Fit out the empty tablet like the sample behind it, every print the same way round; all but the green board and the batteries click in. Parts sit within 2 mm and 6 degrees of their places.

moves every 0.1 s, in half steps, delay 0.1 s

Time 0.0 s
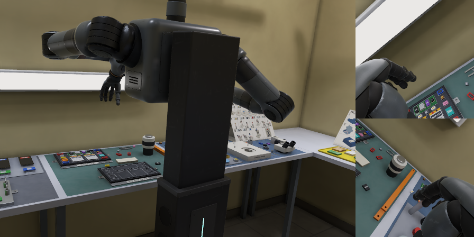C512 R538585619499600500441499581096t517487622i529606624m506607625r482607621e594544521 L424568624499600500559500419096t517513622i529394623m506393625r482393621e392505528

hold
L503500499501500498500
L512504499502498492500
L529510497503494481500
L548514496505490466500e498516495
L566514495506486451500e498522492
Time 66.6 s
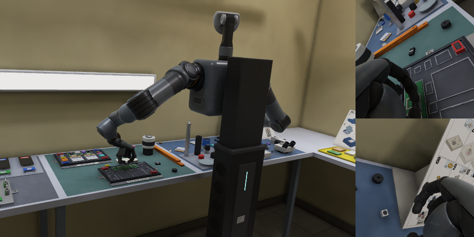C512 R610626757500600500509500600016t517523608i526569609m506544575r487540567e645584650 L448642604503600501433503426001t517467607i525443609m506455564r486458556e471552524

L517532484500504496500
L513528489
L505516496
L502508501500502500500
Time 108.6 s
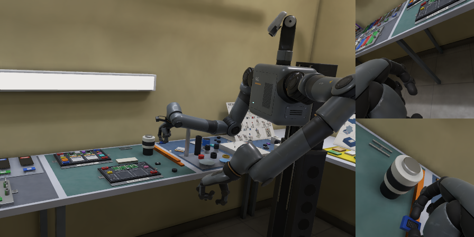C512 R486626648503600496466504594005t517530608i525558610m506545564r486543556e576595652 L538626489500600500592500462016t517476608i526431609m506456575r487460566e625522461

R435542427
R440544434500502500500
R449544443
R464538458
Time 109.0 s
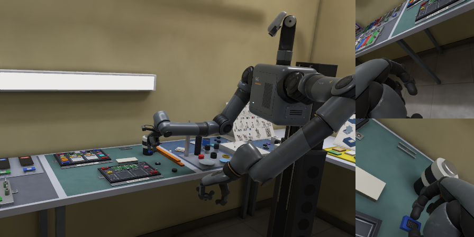C512 R473635632504600497468504595005t517530608i525558610m506545564r486543556e563589640 L538626489500600500592500462016t517476608i526431609m506456575r487460566e625522461

R476528473
R488516489497500501500
hold
hold
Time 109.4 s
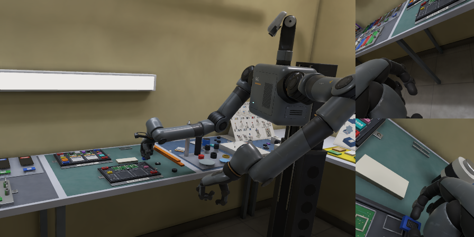C512 R468641627504600497468505595005t517530608i525558610m506545564r486543556e560587637 L538626489500600500592500462016t517476608i526431609m506456575r487460566e625522461

R500500500
R500500500
R498502499499500497500
R485514494496496491500
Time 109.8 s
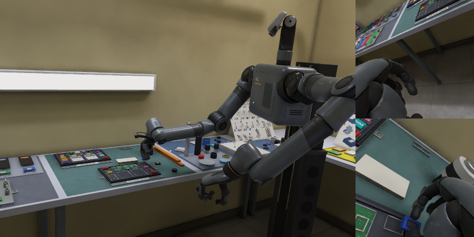C512 R468641627504600496468505595005t517530608i525558610m506545564r486543556e559587637 L538626489500600500592500462016t517476608i526431609m506456575r487460566e625522461

R472524489490490485500
R479520493492492489500
R494512499
R502506501
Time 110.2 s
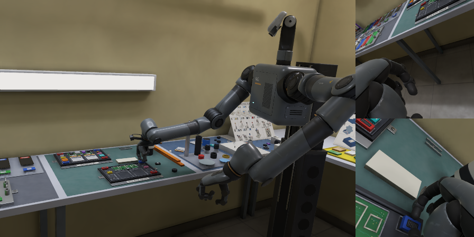C512 R465645625512599492464512593005t517530608i525558610m506545564r486543556e554582634 L538627489500600500592500462016t517476608i526431609m506456575r487460566e625522461

R502504501
hold
hold
hold
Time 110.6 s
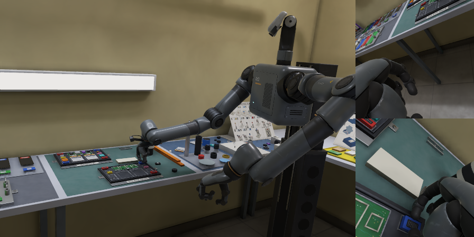C512 R465645625512599492464512593005t517530608i525558610m506545564r486543556e554582634 L539626489500600500592500462016t517476608i526431609m506456575r487460566e625522461

hold
hold
Rt502504498i500496498
Rt499500500i500499500
Rt500499500i500501500
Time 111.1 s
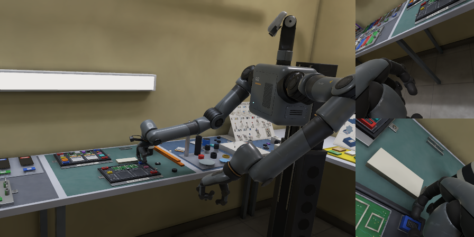C512 R465645625512599492464512593005t517530608i525558610m506545564r486543556e554582634 L538626489500600500592500462016t517476608i526431609m506456575r487460566e625522461

Rt500498500i500502500
Rt500497500i500503500
Rt500495500i501507500m500499503r500499502
Rt500498500m500500506r500499505
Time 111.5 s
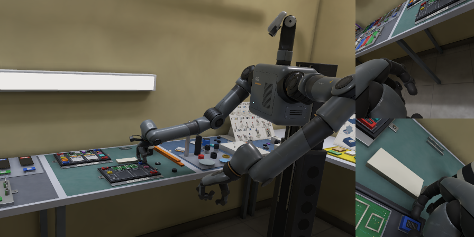C512 R465645625512599492464512593009t517527608i525561610m506545564r486543557e554582634 L538626489500600500592500462016t517476608i526431609m506456575r487460566e625522461

Rt501500500m500500506r500499505
Rm500500506r500499505
Rt500501500m500499505r500499505
Rr500499504
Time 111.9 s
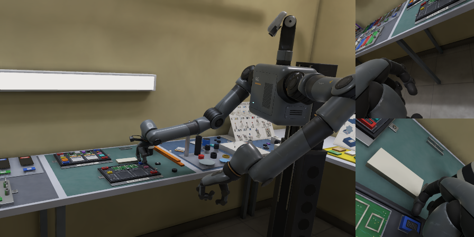C512 R465645625512599492464512593012t518526608i526566610m506544572r487541563e554582634 L538626489500600500592500462016t517476608i526431609m506456575r487460566e625522461

Ri500499499m500500502r500499503
hold
R502492501
R501476503500496500500
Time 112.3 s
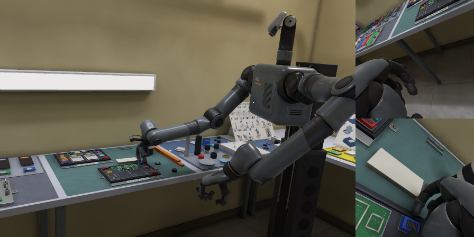C512 R465645625512599492464512593011t517527608i526565609m506544574r487540567e554582634 L538626489500600500592500462016t517476608i526431609m506456575r487460566e625522461

R500460513501490498500
R501446528504480497500e509512539
R501438544505472498500i500501500e511512560
R502438556506466497500e514510567
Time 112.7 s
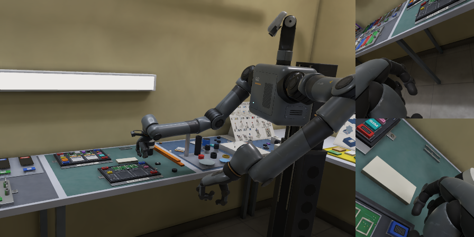C512 R465636629513599495454510588011t517527608i526565609m506544574r487540567e556585643 L538627489500600500592500462016t517476608i526431609m506456575r487460566e625522461

R501442562506462497500e517508566
R502448564506462497500t500499500e520506565
R504452565508462498500e520502565
R504454568508462498500
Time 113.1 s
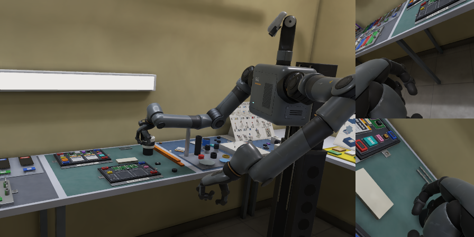C512 R465624643515599505432507573012t517527608i526566609m506544574r487540567e560586657 L538626489500600500592500462016t517476608i526431609m506456575r487460566e625522461

R506458574508462498500
R507460576509462500500
R509464580509462500500
R511466585511464501500
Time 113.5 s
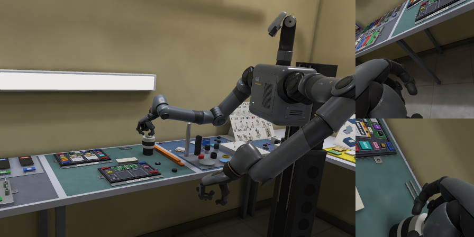C512 R466614659512598516414503550012t517526608i526566609m506544574r487540567e566585672 L538626489500600500592500462016t517476608i526431609m506456575r487460566e625522461

R514474592512464502500
R519484596512464502500
R522498598512464504500e565474573
R527512598513462505500
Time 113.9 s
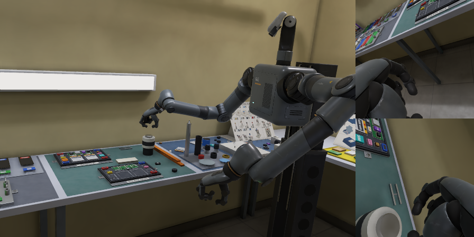C512 R469610680505596527403498525012t517526608i526566609m506544574r487540567e578580687 L538626489500600500592500462016t517476608i526431609m506456575r487460566e625522461

R529526595512462507500
R530536589511464506500
R529542581511464506500
R528550579510462507500
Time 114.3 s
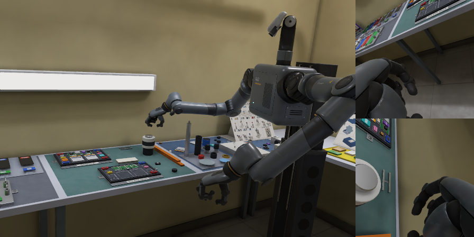C512 R475616700492593535400493497012t517526608i526566609m506544574r487540567e593575698 L538626489500600500592500462016t517476608i526431609m506456575r487460566e625522461

R529556577509462509500
R529562572507462508500
R526566566507464508500
R522566557505468507500
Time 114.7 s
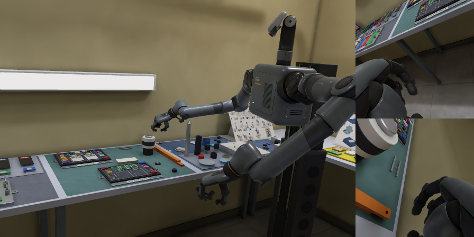C512 R480629717477590537406489468012t517526608i526566609m506544574r487540567e601567705 L539626489500600500592500462016t517476608i526431609m506456575r487460566e625522461

R517558545503474506500
R511546531503482506500
R506530519503488504500
R503512506
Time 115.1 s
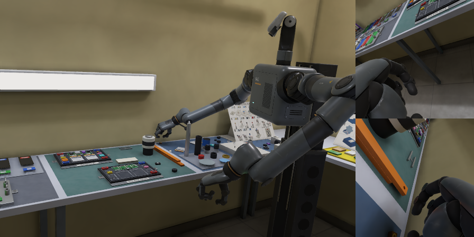C512 R483641725466587535413486452012t517526608i526566609m506544574r487540567e596558709 L538626489500600500592500462016t517476608i526431609m506456575r487460566e625522461

hold
hold
hold
R495516509
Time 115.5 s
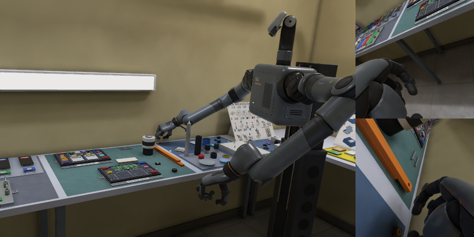C512 R483641726466587534414486451012t517526608i526566609m506544574r487540567e596558709 L539626489500600500592500462016t517476608i526431609m506456575r487460566e625522461

R493528517
R492528514
R497524505
R500518500
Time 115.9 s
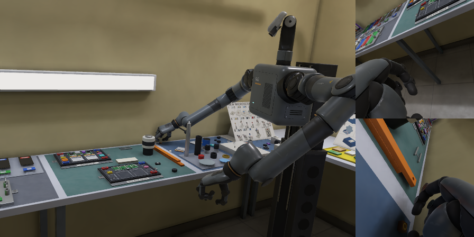C512 R482646728466587534414486451012t517526608i526566609m506544574r487540567e590558709 L538626489500600500592500462016t517476608i526431609m506456575r487460566e625522461

R503512499
hold
R500502500
Rt500503500i500497500
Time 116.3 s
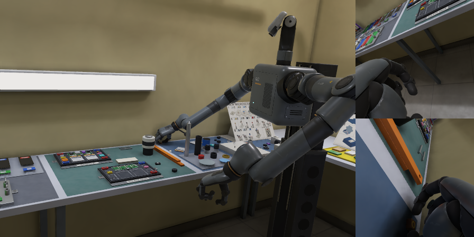C512 R482648728466587534414486451012t517526608i526566609m506544574r487540567e590559708 L539626489500600500592500462016t517476608i526431609m506456575r487460566e625522461

Rt500505500i499495500
hold
Ri499495500
Ri499495500
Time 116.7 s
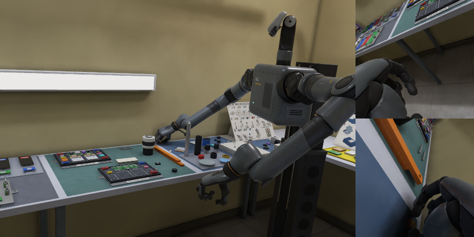C512 R482649728466587534414486451005t517531608i525561609m506544574r487540567e590559708 L538626489500600500592500462016t517476608i526431609m506456575r487460566e625522461

Rt500502500i499495500
Rt500503500i500495500
Rt500499499i500499499
Rt501502498i500498498m500500499r500500499
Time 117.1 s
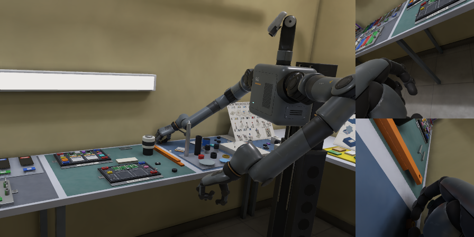C512 R482648728466587534414486451002t517532608i525557610m506544574r487540567e590559708 L538626489500600500592500462016t517476608i526431609m506456575r487460566e625522461

Rt501505497i500495496m500500497r500500497
R500498500t501506497
R500492500i500495497m500500497r500500497
R500486500t501507497i500493497m500500497r500500497
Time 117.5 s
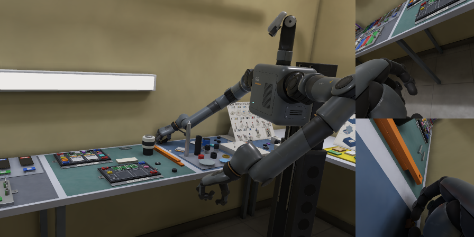C512 R482648728466587534414486451002t517532607i525556608m506544572r487540564e590558708 L538626489500600500592500462016t517476608i526431609m506456575r487460566e625522461

R501478498m500500497r500500497
R503472495m500500497r500500497
R503470495
R503472495m500500497r500501497
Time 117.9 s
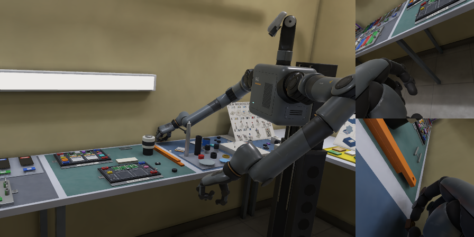C512 R482643728466587534414486451002t517532607i525556609m506544568r487540560e593557710 L538626489500600500592500462016t517476608i526431609m506456575r487460566e625522461

R502482496
Rm500500497r500501498
hold
hold
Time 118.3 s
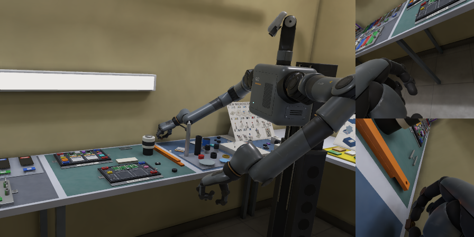C512 R483640727466587534414486451002t517532607i525556609m506544564r487541557e595556710 L538626489500600500592500462016t517476608i526431609m506456575r487460566e625522461

R492486482m500501499r500501499
R483468459498500499500
R476452439496498498500
R471440428496496498500
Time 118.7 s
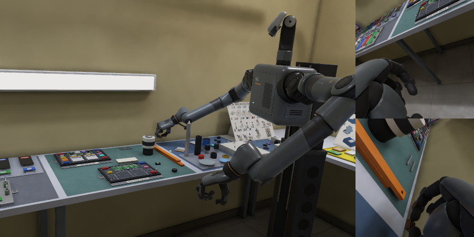C512 R480634719466588533414486450002t517532607i525556609m506545563r486542556e597558709 L539626489500600500592500462016t517476608i526431609m506456575r487460566e625522461

R468438419496494498500
R471440419496494495500
R475442416496496495500
R477446411495500497500
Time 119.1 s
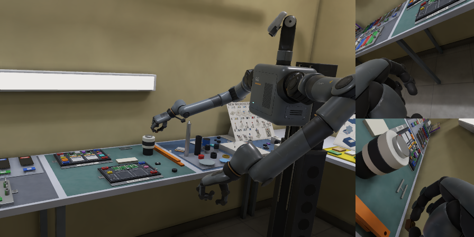C512 R474621701467590530416487448002t517532607i525556609m506545563r486542556e595557710 L538626489500600500592500462016t517476608i526431609m506456575r487460566e625522461

R482452406495504497500
R487462405496508498500
R492474400498514499500
R495486395498518499500
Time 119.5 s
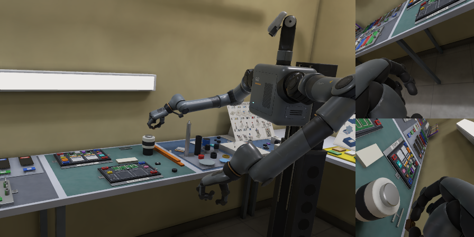C512 R471613680471591529412487453002t517532607i525556609m506545563r486542556e592566704 L539626489500600500592500462016t517476608i526431609m506456575r487460566e625522461

R498500394500518500500
R500514394503516499500
R497528396504512500500
R494538401
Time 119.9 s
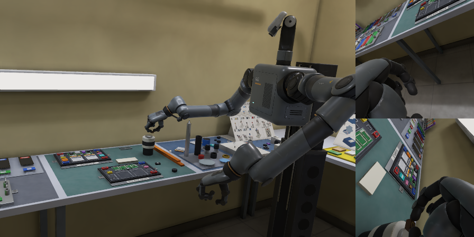C512 R471615658475591534407487464002t517532607i525556609m506545563r486542556e585579692 L539626489500600500592500462016t517476608i526431609m506456575r487460566e625522461

R492548405504500500500
R487554409506496501500
R483558414505494503500
R481562417504494502500
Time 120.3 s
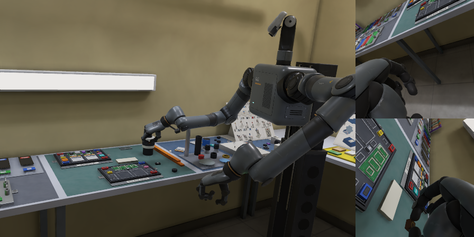C512 R469626638473589537408488462002t517532607i525556609m506545563r486542556e579587679 L538626489500600500592500462016t517476608i526431609m506456575r487460566e625522461

R482558424502494501500
R483552434502496501500
R485542451
R490528468
